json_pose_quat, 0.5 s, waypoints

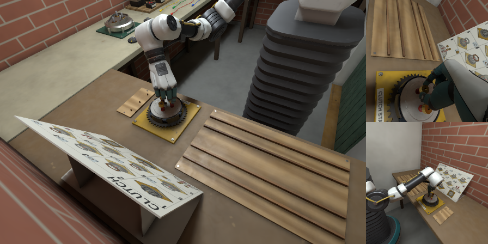R 518 -347 90, -1 0 -100, 60 80 -1, 5, tips 15 32 124, 16 60 125, 7 43 69, -10 40 61, -20 39 55. Base. Camera 917 -17 558, -53 -38 -76, -52 85 -6
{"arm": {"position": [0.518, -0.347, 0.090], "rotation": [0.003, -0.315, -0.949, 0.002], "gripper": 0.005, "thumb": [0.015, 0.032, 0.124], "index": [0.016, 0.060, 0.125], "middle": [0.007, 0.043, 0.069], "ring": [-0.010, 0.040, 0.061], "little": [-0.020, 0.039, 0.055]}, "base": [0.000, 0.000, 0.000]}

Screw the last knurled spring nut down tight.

{"arm": {"position": [0.517, -0.347, 0.091], "rotation": [0.001, -0.726, -0.688, -0.002], "gripper": 0.000, "thumb": [0.018, 0.049, 0.118], "index": [0.018, 0.043, 0.118], "middle": [0.007, 0.044, 0.064], "ring": [-0.009, 0.041, 0.058], "little": [-0.021, 0.040, 0.052]}}
